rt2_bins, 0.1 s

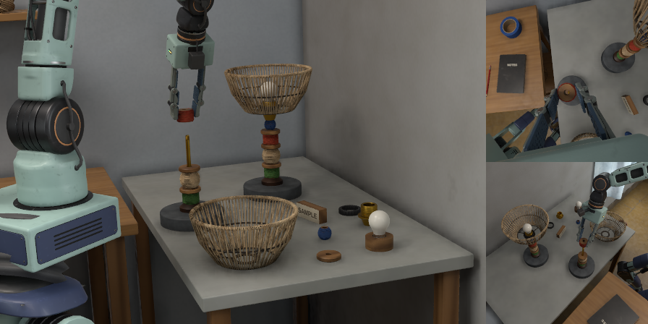R 489 43 1022, 18 32 -93, 87 -50 0, 40. Base. Camera -962 -1171 1350, 79 57 -24, 58 -81 -4

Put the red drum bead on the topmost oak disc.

0 127 126 122 128 128 128 198 128 128 128
